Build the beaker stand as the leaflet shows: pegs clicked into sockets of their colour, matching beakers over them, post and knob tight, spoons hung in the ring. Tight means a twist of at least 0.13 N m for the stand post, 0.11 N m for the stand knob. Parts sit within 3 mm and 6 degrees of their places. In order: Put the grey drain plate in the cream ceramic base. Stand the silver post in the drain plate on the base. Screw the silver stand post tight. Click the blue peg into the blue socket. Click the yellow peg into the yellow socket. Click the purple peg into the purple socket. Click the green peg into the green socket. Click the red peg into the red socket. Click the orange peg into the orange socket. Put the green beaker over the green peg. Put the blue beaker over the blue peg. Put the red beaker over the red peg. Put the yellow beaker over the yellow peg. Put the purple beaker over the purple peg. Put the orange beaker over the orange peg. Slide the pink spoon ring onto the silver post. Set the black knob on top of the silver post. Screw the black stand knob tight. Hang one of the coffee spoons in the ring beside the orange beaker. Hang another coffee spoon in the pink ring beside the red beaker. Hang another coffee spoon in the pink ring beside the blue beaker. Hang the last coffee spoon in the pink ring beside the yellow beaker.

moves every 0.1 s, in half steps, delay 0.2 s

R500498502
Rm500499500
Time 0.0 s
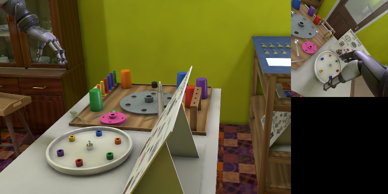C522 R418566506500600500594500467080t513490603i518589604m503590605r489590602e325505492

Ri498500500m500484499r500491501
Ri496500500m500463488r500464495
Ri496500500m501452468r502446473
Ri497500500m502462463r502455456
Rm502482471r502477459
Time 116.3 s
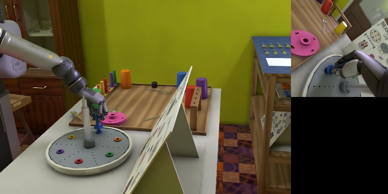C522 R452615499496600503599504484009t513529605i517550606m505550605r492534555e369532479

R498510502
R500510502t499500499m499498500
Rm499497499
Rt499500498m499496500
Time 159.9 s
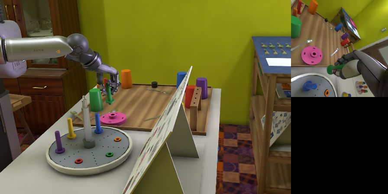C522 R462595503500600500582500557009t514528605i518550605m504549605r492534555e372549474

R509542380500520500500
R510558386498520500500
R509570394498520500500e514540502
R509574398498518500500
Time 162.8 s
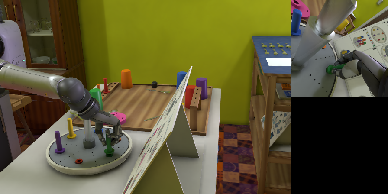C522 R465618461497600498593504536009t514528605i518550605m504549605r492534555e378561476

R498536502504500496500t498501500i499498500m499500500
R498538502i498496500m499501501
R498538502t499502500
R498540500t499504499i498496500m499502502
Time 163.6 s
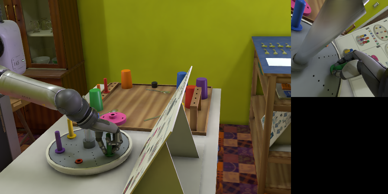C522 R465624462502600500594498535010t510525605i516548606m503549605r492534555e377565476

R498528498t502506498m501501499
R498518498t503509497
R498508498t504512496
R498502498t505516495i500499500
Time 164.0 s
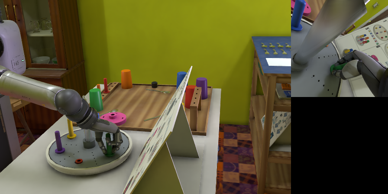C522 R465624462502600500594498535011t511525605i516548605m504549605r492534555e377565476

R498502498t506517495m499498501
Rt505515495m499497500
R500502500
Rt499499501m500498499
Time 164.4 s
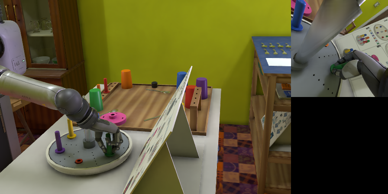C522 R465624461500600500593499536009t514529604i517550606m504551606r492534555e377564476

Rm501496498
Rt498498501m501495497
Rt499501500i500499500m500498499
Rt501503499i500501500m499501501
Rt501501499i500503500m499503501
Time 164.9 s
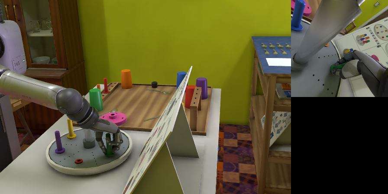C522 R465624461500600500593500536010t514526605i517549606m504549605r492534555e377564476

Rt501499499i499505500m499504501
R498492500t500497499i499505500m500505500
R500478502t499492500i499511500m500510500
R501452506i502510500m502510500
R499422512t499494500i503506499m502506499
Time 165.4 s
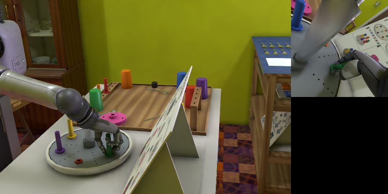C522 R465623461500600500593500536016t515525604i516554606m503554606r492534555e377564476

R501408532t499497500m502502500e483466490
R504414560i502499500e481466490
R508434592e483464494
R510450616e488466497
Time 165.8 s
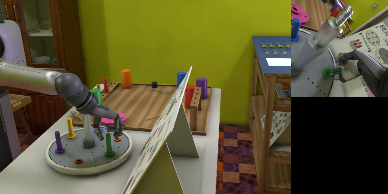C522 R466612464500600500593500536030t513518604i519561605m505561605r492534555e375559475

R510462632
R511466640
R511468642
R513470641
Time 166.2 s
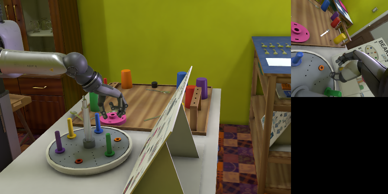C522 R468603482500600500593500536030t513518605i519560606m505561606r492534555e373553474

R511470642e535470526
R511470640e540470532
R511470640e542468538
R509472640e545466543
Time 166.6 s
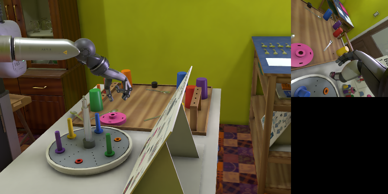C522 R470599506500600500593500536030t513518605i519560606m505561606r492534555e377547477

R499480639e543468544
R484490636e537468542
R470502634e531468541
R458512631e529472541
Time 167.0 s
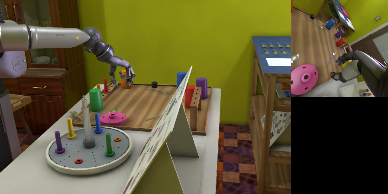C522 R472594529500600500593500536030t513518605i519560606m505561606r492534555e384542484

R450518632e529476543
R446522631e533478549
R444522631e536480556
R444522631500502500500e539482564
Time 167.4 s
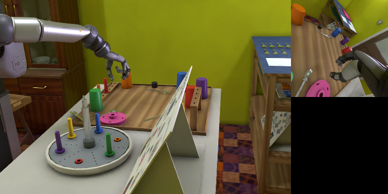C522 R465596551500600500593500536030t513518605i519560606m505561606r492534555e390537491

R444522631e542486572
R444522631e543490580
R445522629e541494584
R447522624e538500588
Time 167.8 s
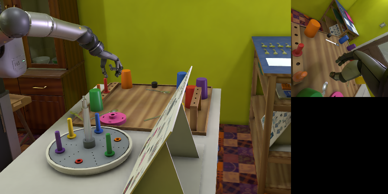C522 R456600573500600499594500535030t513518605i519560606m505561606r492534555e396534501

R453520608
R463516582
R476508553
R487504528
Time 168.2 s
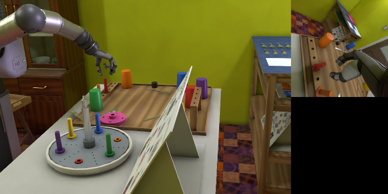C522 R448604593500600499594500535030t513518605i519560606m505561606r492534555e403533516

hold
hold
hold
R498506500
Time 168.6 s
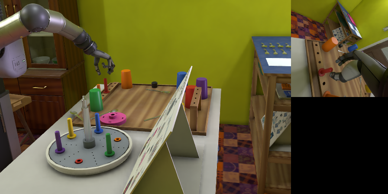C522 R446605598500600500594500535030t513518605i519560606m505561606r492534555e405533521

R498516500
R498534500
R498548502502500500500
R498558502
R498562502e515538506
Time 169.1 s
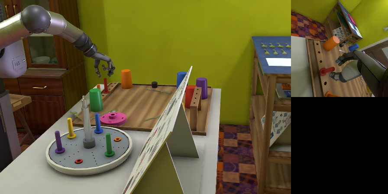C522 R446608598500600500594500535030t513518605i519560606m505561606r492534555e405534522

R498552500e513536505
R498538500
R498520500
hold
